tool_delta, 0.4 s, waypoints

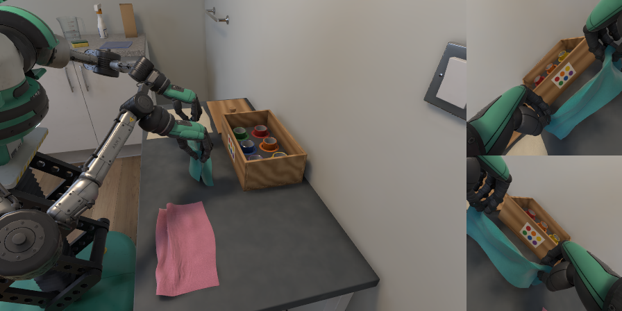R -92 435 633, 18 98 5, 89 -18 42, 0, tips 16 41 123, 21 56 125, 4 56 124, -13 51 122, -28 53 109. L -134 428 821, 18 98 5, -98 19 -4, 0, tips 16 -41 123, 23 -53 126, 4 -52 125, -13 -47 121, -27 -49 109. Base. Camera 1312, 1 56 83, 100 -2 0

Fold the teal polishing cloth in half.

R506473509493498500500t501517493i499488496m501496498r500500500l500500500 L506527509507498500501t502482492i497514494m500505498l500500500 B500500500
